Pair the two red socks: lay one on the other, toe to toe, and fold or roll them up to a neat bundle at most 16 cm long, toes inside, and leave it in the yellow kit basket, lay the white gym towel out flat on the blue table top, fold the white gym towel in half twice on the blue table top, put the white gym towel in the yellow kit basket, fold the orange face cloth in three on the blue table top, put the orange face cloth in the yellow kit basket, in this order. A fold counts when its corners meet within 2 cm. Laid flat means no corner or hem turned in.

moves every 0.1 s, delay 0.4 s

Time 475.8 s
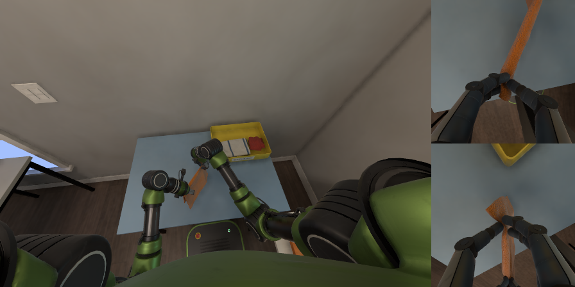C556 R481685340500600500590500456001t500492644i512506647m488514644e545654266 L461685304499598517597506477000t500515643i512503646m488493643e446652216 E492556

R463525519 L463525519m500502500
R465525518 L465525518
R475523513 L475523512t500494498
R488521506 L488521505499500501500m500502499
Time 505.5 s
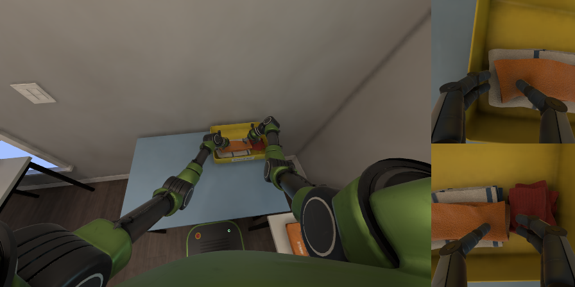C556 R565711397498598517599499517042t500470646i512529647m488529647e566636307 L512711387495594534599499517042t500530646i512471647m488471647e465638287 E492556

hold
hold
hold
hold
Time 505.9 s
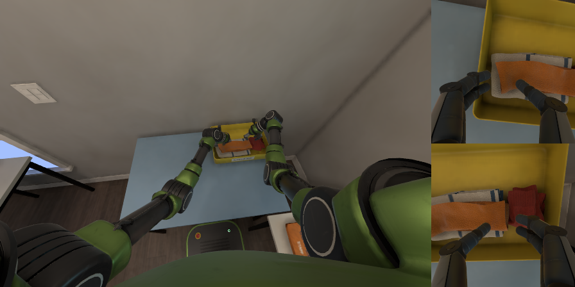C556 R565699397498598518599499517042t500470646i512529647m488529647e566637305 L512700387495594534599499517042t500530646i512471647m488471647e464639285 E492556

R499489488 L499489488
R498481475 L495481477
R489479459499501500500 L479479463499501499500
R478483447497501499500 L460482454496501499500
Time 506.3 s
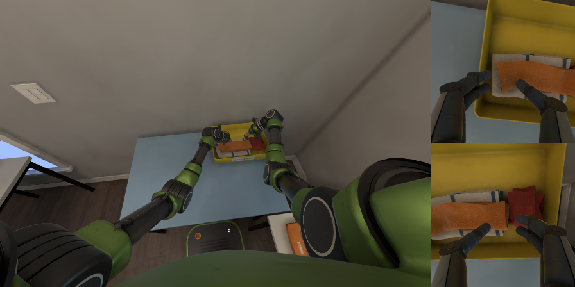C556 R565698397498598517599499517042t500470646i512529647m488529647e566637305 L512699387495594534599499517042t500530646i512471647m488471647e464639285 E492556

R468488440496501499500 L443489450494501499500
R463493438495501499500 L435492450493501499500
R461496438495501500500 L431496451493501500500
R461497439494501500500 L431496451493501500500
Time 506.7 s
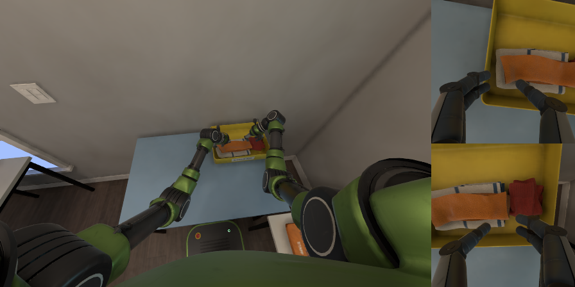C556 R561692386498599517599499516042t500470646i512529647m488529647e563644294 L506693377496594533599499516042t500530646i512471647m488471647e459646275 E492556

R462496438495501500500 L431497451493501500500
R462496438495501500500 L431496450492501500500
R462496438495501500500 L431496450492501500500
R462496439495501500500 L431496451492501500500
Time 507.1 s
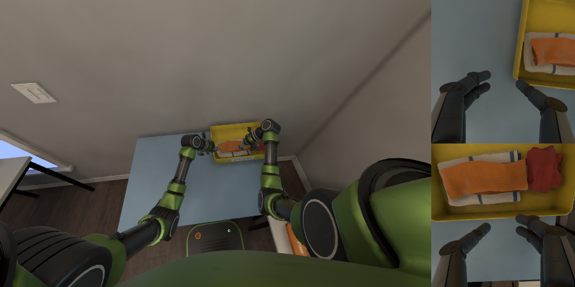C556 R551690368499599512599499515042t500470646i512529647m488529647e559650281 L487691363497596526599499515042t500530646i512471647m488471647e452651264 E492556

R463497440495501500500 L432497452493501500500
R465497442495501500500 L435497454493501500500
R471497450496501500500 L445497460494501500500
R477497461497501500500 L457498469495500500500
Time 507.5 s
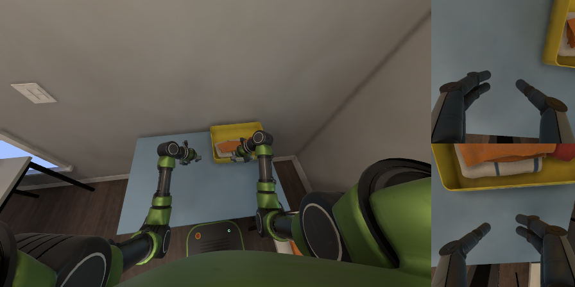C556 R538689347500600506599499514042t500470646i512529647m488529647e555654264 L463689346498598518599499514042t500530646i512471647m488471647e446654250 E492556

R486498477498500500500 L474499481
R494500489
R499500497
hold
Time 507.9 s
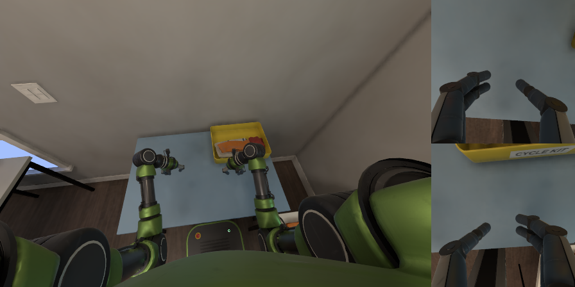C556 R526688328501600502599499513042t500470646i512529647m488529647e556655249 L442688331499599512599499513042t500530646i512471647m488471647e445655242 E492556

L500499499
hold
hold
hold
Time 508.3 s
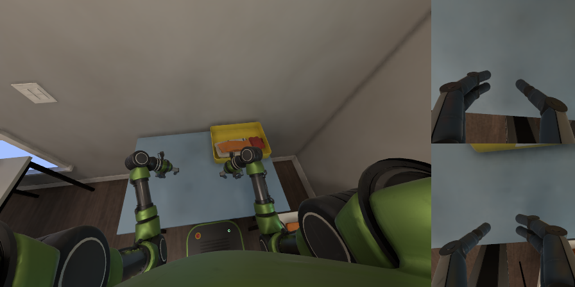C556 R523688324501600500599499513042t500470646i512529647m488529647e556655244 L438689328499600510599500513042t500530646i512471647m488471647e445655240 E492556

R501501499
hold
hold
hold
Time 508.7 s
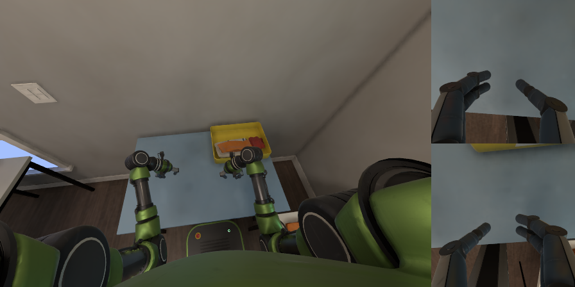C556 R524688324500600500599499513042t500470646i512529647m488529647e556655244 L437688328499600509599500513042t500530646i512471647m488471647e445655240 E492556

hold
hold
hold
hold
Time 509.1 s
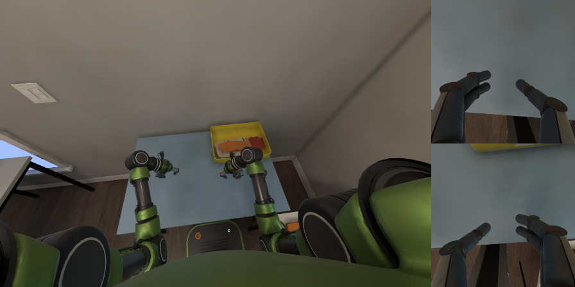C556 R524688324500600500599500513042t500470646i512529647m488529647e556655244 L437688328499600509599500513042t500530646i512471647m488471647e445655240 E492556

hold
hold
hold
hold
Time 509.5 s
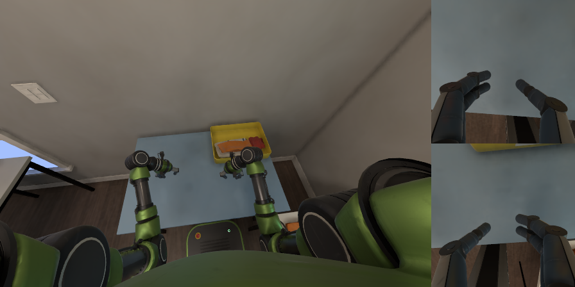C556 R524688324500600500599500513042t500470646i512529647m488529647e556655244 L437688328499600509599500513042t500530646i512471647m488471647e445655240 E492556

hold
hold
hold
hold
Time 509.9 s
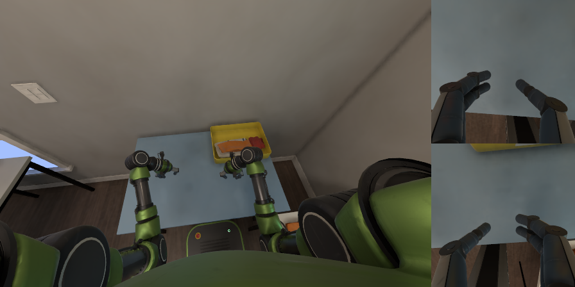C556 R524688324500600500599500513042t500470646i512529647m488529647e556655244 L437688328499600509599500513042t500530646i512471647m488471647e445655240 E492556

done
